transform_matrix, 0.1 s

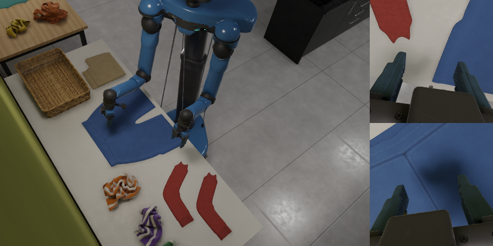R 499 -315 935, 13 -13 -98, -74 -68 -1, 72. L 478 148 973, 19 -8 -98, -44 -90 -1, 69. Base. Camera 1361 428 2554, -54 -15 -83, -39 92 8
right matrix: 0.664 -0.736 0.135 0.499 -0.725 -0.677 -0.127 -0.315 0.185 -0.013 -0.983 0.935; gripper: 0.072
left matrix: 0.878 -0.438 0.194 0.478 -0.431 -0.899 -0.081 0.148 0.210 -0.013 -0.978 0.973; gripper: 0.069
base: 0.000 0.000 0.000

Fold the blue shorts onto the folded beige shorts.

right matrix: 0.711 -0.687 0.149 0.531 -0.679 -0.726 -0.107 -0.279 0.182 -0.025 -0.983 0.927; gripper: 0.066
left matrix: 0.869 -0.470 0.154 0.465 -0.463 -0.883 -0.077 0.147 0.172 -0.005 -0.985 0.956; gripper: 0.066
